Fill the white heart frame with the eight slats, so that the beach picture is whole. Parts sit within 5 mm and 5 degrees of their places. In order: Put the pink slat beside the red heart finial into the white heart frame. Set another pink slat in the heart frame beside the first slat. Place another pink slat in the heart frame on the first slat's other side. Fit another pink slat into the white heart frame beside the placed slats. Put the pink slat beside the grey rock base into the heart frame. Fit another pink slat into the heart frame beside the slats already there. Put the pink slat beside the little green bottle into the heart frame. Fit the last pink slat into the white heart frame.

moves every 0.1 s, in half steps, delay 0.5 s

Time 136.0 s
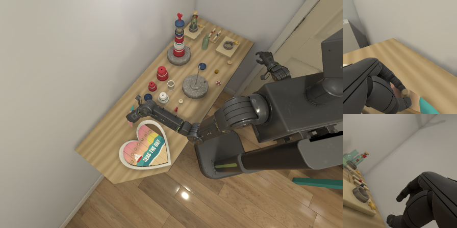C570 R632711426483571568468430564016t513520604i513559605m506537562r492534555l482533550e684704317 L431728331467583544580500560005t513474604i513450606m505463556r491465550l482466545e532704287

L564478479502588499500
L561478478502586499500
L561478478502586499500
L557480476502586499500e464432457
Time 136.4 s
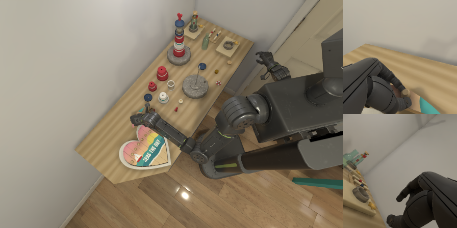C570 R632711426482571568468430564016t513520604i513559605m506537562r492534555l482533550e684704317 L441726329487583554597500524005t513475605i513451606m506463555r491464549l482466544e533699270

L554480476503586500500
L550482474504586499500
L549486472504586499500
L543494467503586500500
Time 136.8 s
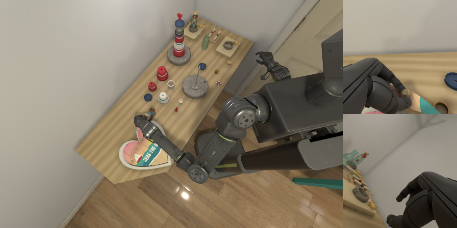C570 R632711426482571569468430564016t513520604i513559605m506537562r492534555l482533550e684704317 L452723326513583554597499477005t513475605i513451606m506463554r491465548l482466544e528684250

L536504464503586500500
L529516462502584499500e439472525
L522524462502578499500e429458524
L516532461502566499500e430452523
